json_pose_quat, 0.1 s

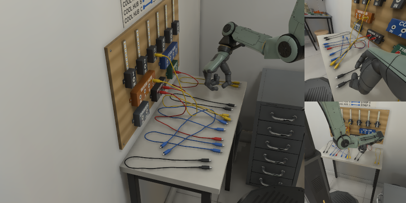R 418 8 72, -41 15 -90, 48 88 -7, 7, tips 22 38 128, 24 75 130, 8 52 89, -13 49 79. Base. Camera -223 1052 780, 61 -59 -53, -72 -69 -6
{"arm": {"position": [0.418, 0.008, 0.072], "rotation": [0.224, -0.247, -0.943, -0.023], "gripper": 0.007, "thumb": [0.022, 0.038, 0.128], "index": [0.024, 0.075, 0.130], "middle": [0.008, 0.052, 0.089], "ring": [-0.013, 0.049, 0.079]}, "base": [0.000, 0.000, 0.000]}

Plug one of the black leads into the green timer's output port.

{"arm": {"position": [0.402, 0.002, 0.055], "rotation": [0.215, -0.105, -0.971, -0.010], "thumb": [0.023, 0.037, 0.128]}}
